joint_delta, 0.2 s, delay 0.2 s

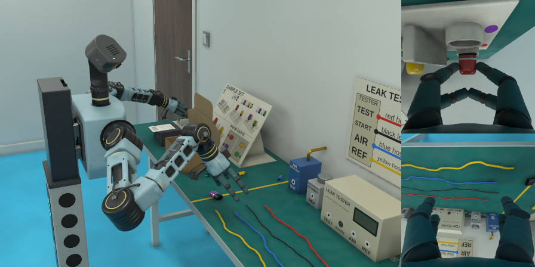R joints -47 61 73 140 77 -93 -69, 363 -421 169, 51 -9 -86, 3 100 -9, 112, tips 19 -66 131, 19 66 131, -19 66 131, -19 -66 131. L joints 80 67 -105 42 -5 30 7, 638 627 64, 89 -5 -46, 7 100 3, 27, tips 21 21 131, 19 -23 134, -19 -7 108, -19 7 108. Torso joints 578. Base. Camera -232 -1526 831, 38 85 -36, 92 -40 1

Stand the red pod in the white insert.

Rt500500500i500500500m500500500r500500500 L495499503498504500497485t500497499i500507498m500502499r500498499 B500500500
